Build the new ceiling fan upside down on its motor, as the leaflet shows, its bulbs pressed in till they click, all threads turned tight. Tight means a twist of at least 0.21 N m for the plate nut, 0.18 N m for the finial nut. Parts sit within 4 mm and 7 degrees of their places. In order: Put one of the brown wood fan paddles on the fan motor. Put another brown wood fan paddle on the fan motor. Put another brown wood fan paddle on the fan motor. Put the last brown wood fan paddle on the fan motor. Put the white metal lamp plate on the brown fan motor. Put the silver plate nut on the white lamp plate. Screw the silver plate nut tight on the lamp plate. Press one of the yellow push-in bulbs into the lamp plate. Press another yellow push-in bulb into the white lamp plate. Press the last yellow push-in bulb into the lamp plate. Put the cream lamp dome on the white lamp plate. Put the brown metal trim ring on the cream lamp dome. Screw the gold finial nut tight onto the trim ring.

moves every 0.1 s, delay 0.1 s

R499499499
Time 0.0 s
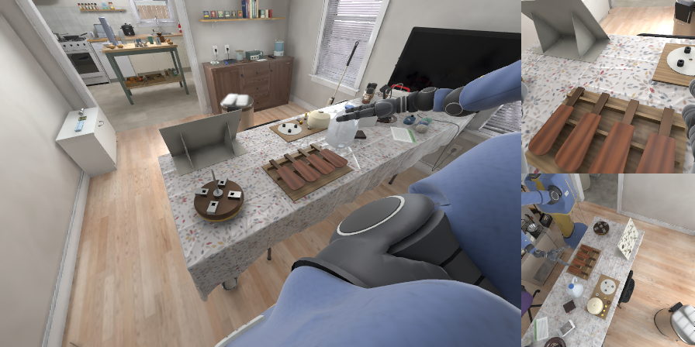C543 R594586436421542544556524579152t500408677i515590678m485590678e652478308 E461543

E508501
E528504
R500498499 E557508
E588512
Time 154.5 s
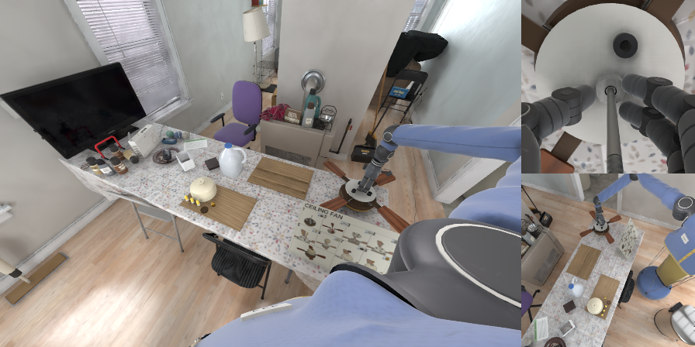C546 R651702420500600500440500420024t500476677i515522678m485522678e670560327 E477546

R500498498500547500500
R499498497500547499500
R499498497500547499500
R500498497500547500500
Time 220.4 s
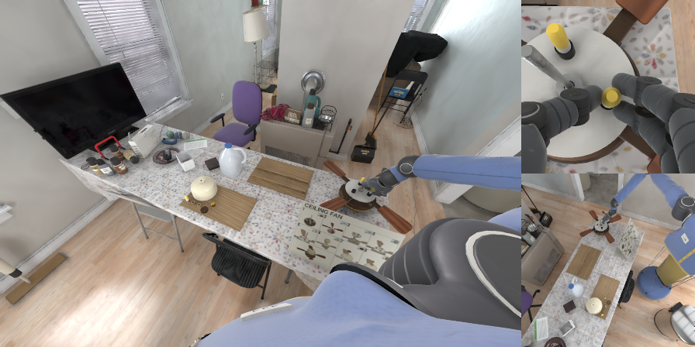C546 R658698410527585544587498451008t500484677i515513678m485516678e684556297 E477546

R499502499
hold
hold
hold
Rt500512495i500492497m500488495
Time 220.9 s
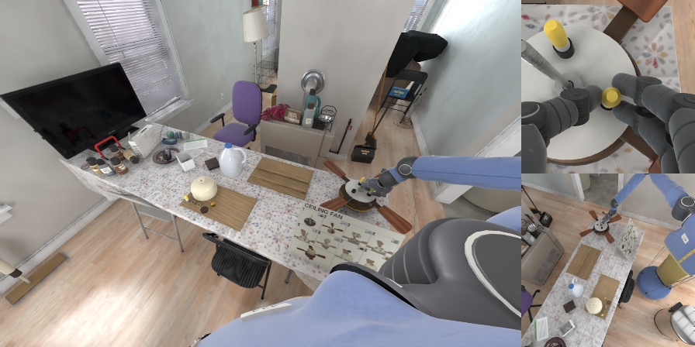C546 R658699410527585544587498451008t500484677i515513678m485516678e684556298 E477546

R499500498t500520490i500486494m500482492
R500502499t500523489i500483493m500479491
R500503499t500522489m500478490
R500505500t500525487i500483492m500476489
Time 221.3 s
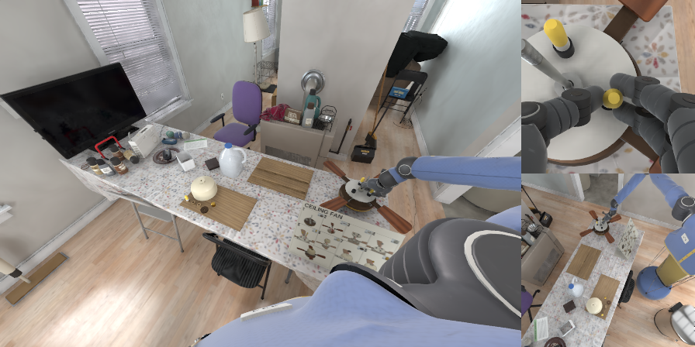C546 R658699410527585544587498451005t500486675i515511677m485515678e684556298 E477546

R501509501t500528485i500481491m500473487
R502511501t500530483i500479489m500471486
R502512501t500530483i500478488m500472487
Rm500472488
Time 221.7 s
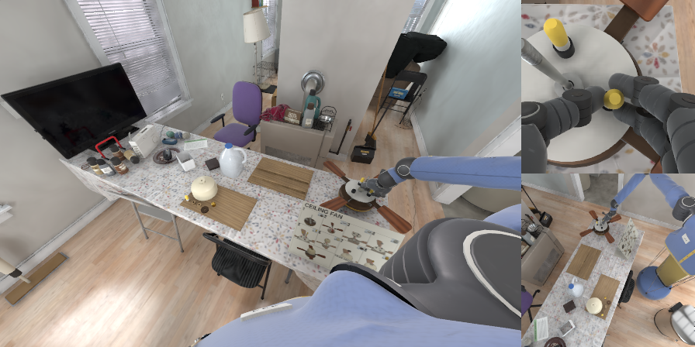C546 R659700412527585545587498451003t500487674i515509676m485516677e684556301 E477546

Ri500478489
hold
R502511500500500500500
hold
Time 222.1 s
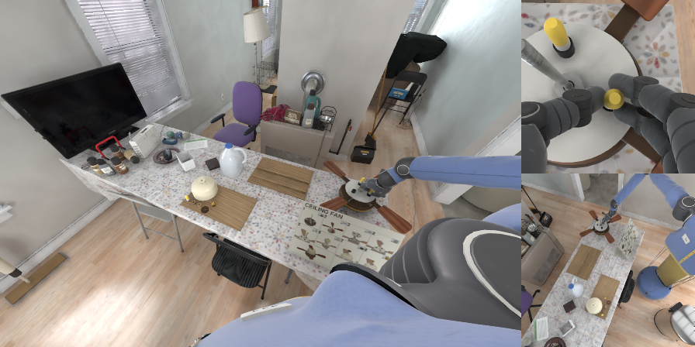C546 R659700412527586544587497451003t500487674i515509676m485516677e684556302 E477546

hold
R502507499
R501503498
R501499497
R500496497
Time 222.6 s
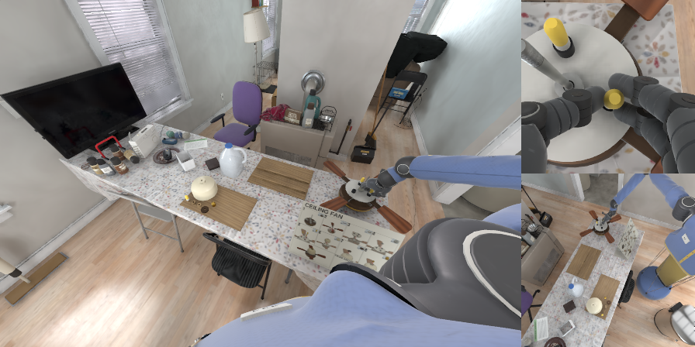C546 R659700411527586543587497451003t500487674i515509676m485516677e684556301 E477546

R500496497
R500496497
hold
hold
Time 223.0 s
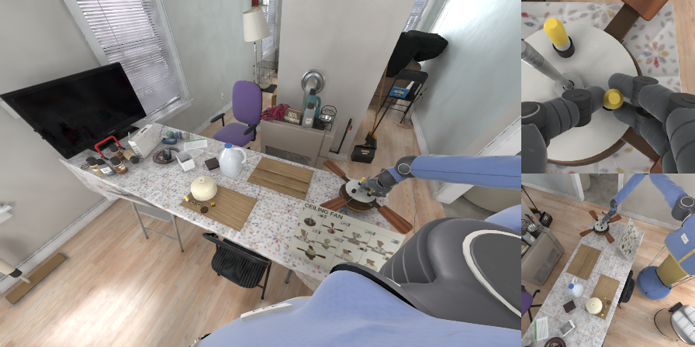C546 R658700410527586543587497451003t500487675i515509677m485516677e683556299 E477546

R500497497t500516493i500489495m500485495
R500498497t500501500i500499500m500499500
Rt500499500i500501500m500501500
Rt500498499i500502499m500503499
R500493498t500497499i500504499m500504500
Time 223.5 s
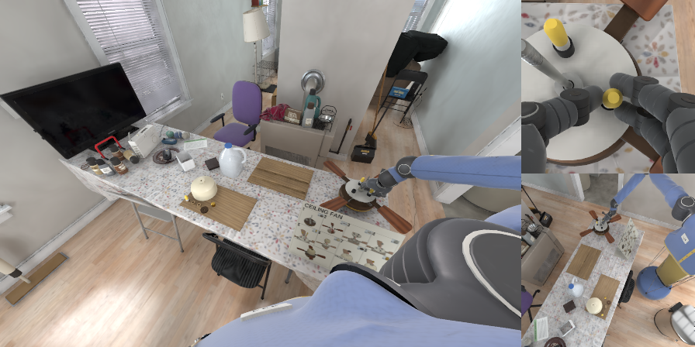C546 R658700410527586544587497451007t500484676i515511678m485517678e683556299 E477546

R499486497t500502499i500499499m500499500
R496477497t500494500i500510500m500505500
R491471497t500492501i500512500m500504500
R476475495500498500500i500510501
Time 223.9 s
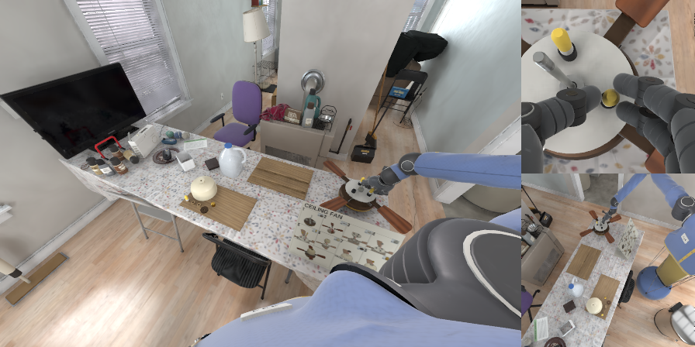C546 R657693410527586544587497451016t500480675i515517677m485521677e684555295 E477546

R461483493500497501500t500497501i500504501m500502501
R450489492501497501500
R447491491501496500500e495503515
R447492490500496501500e494504517
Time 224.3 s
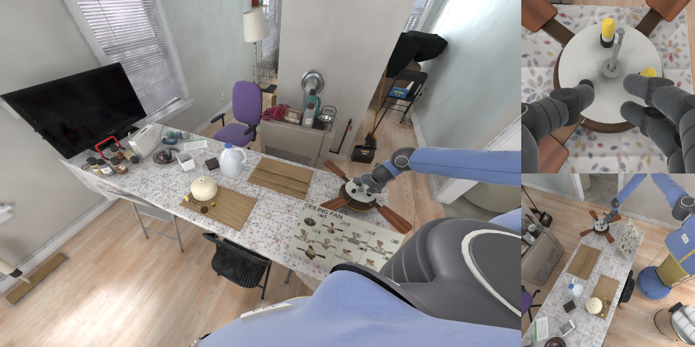C546 R639686407524585546589499455026t500475676i515524678m485524678e684555296 E477546

R447491491500496501500e493502522
R447491490500496501500e491502524
R446492491500496502500
R446492491500496502500
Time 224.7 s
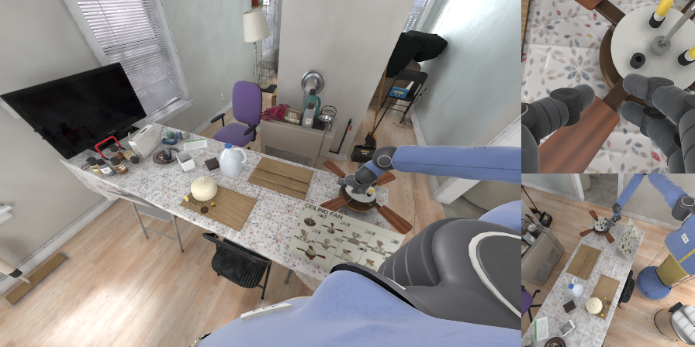C546 R616683403520585548592500461026t500475676i515524678m485524678e681556305 E477546

R446492491501496502500
R447492492501495503500
R447491492500495503500
R446492492500495503500
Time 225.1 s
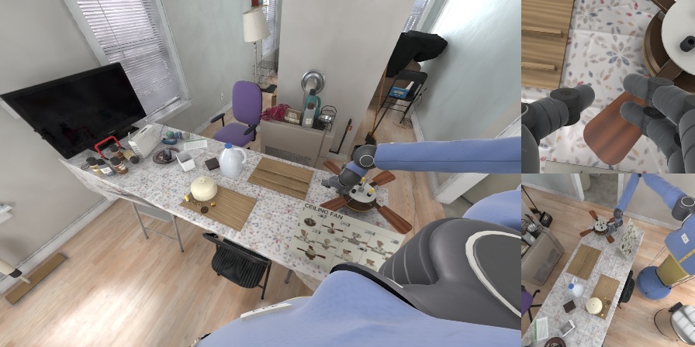C546 R593680400514585550594504467026t500475676i515524678m485524678e676557318 E477546

R445493493500496504500
R446494494500496504500
R446494493500495503500e475500537
R446496493500495503500e473500538
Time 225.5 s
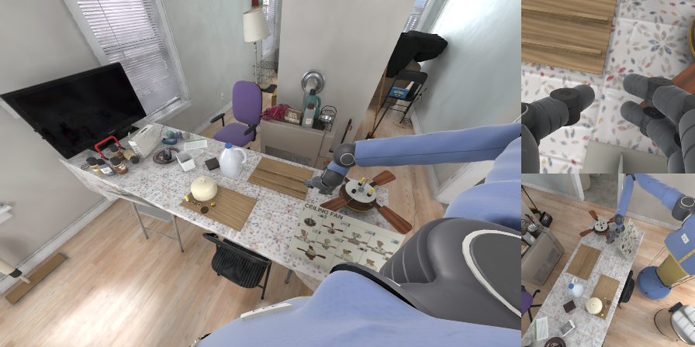C546 R569678397506586551596509474026t500475676i515524678m485524678e666558335 E477546

R446496495500495504500e472500534
R446498495500495504500
R446498496500495504500
R445500496500495504500
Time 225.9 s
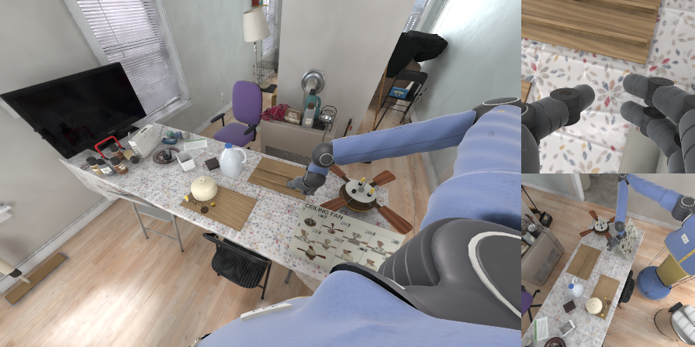C546 R546677395497586552597514481026t500475676i515524678m485524678e652558352 E477546

R446501497500495504500e465504530
R446503497499495504500e463504529
R446504498499495503500e464507527
R445505498499495503500e463510524
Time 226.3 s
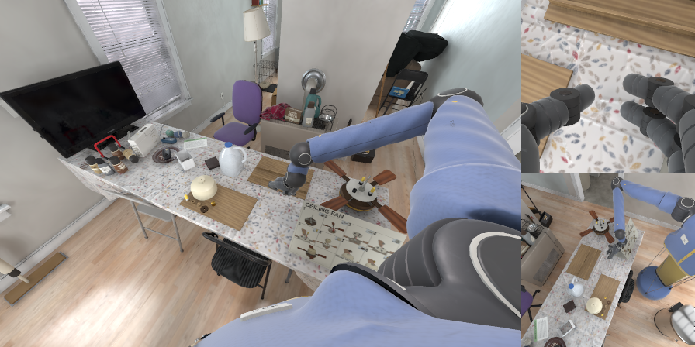C546 R522677394489586550597519488026t500475676i515524678m485524678e634558368 E477546

R446507498499495504500e464509520
R447510499499495504500
R447509501500496503500
R447510501499496503500
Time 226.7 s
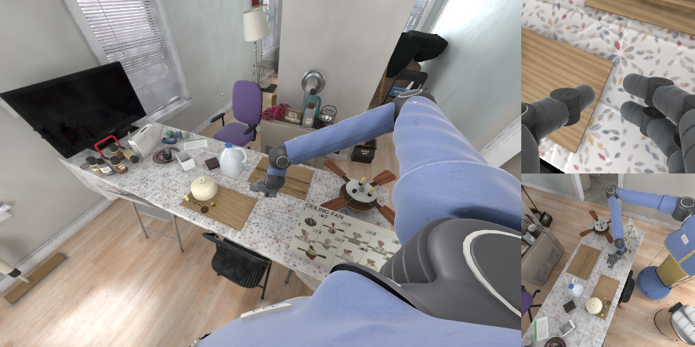C546 R499682395482586548597524495026t500475676i515524678m485524678e615564379 E477546

R447511501499495503500
R448510502500495503500e465510512
R448510501500496502500e462510513
R448510503499496502500e463512510
